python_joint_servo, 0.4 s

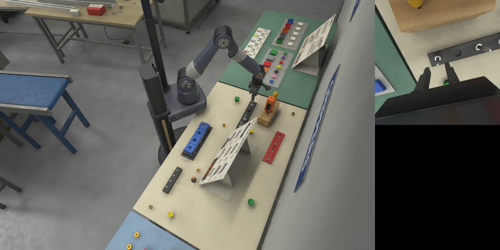R joints 26 43 90 0 47 26, 465 -197 93, 0 0 -100, -79 -61 0, 38. Torso joints 577. Base. Camera -300 -1101 1356, 17 57 -81, 92 -39 -9
arm.servo_j([0.454, 0.748, 1.579, 0.004, 0.813, 0.461])
arm.gripper.move(0.038)
torso.move(0.577)
base.move(0.000, 0.000, 0.000)

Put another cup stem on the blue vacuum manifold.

arm.servo_j([0.454, 0.834, 1.585, 0.004, 0.724, 0.461])
arm.gripper.move(0.026)
